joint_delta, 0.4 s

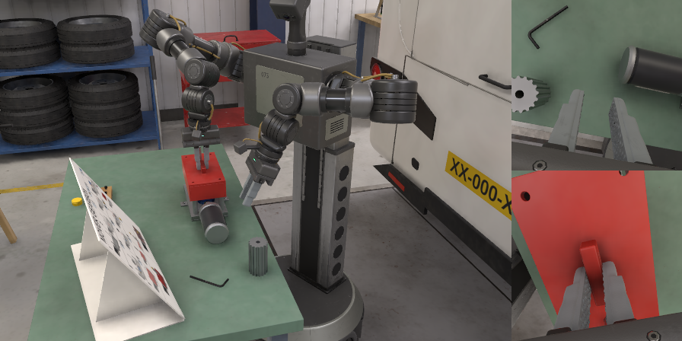R joints 120 3 -112 110 -61 21 -43, 449 -27 980, 0 0 -100, 86 -50 -1, 14. L joints 116 49 -107 125 -65 -3 -44, 523 254 1005, 37 -21 -90, -50 -87 0, 27. Torso joints 690. Base. Camera 1262 1070 1633, -62 -65 -45, -72 69 -1

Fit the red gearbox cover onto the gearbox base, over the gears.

R477494484504511471504486 L500500500501500500501500 B500500500
